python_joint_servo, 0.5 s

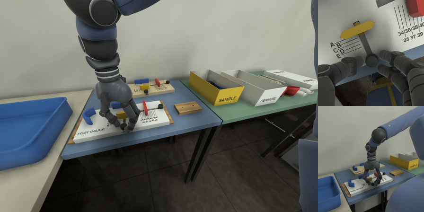R joints 142 14 -102 128 -56 40 -42, 440 93 45, 0 0 -100, -29 -96 0, 25, tips 0 -24 176, 15 23 178, -15 23 178. Torso joints 304. Base. Camera 141 -12 335, 80 -9 -59, -11 -99 0
arm.servo_j([2.481, 0.236, -1.779, 2.237, -0.983, 0.692, -0.731])
arm.gripper.move(0.025)
arm.move_thumb(0.000, -0.024, 0.176)
arm.move_index(0.015, 0.023, 0.178)
arm.move_middle(-0.015, 0.023, 0.178)
torso.move(0.304)
base.move(0.000, 0.000, 0.000)

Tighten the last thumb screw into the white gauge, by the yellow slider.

arm.servo_j([2.533, 0.231, -1.832, 2.248, -0.901, 0.697, -1.687])
arm.move_index(0.015, 0.024, 0.178)
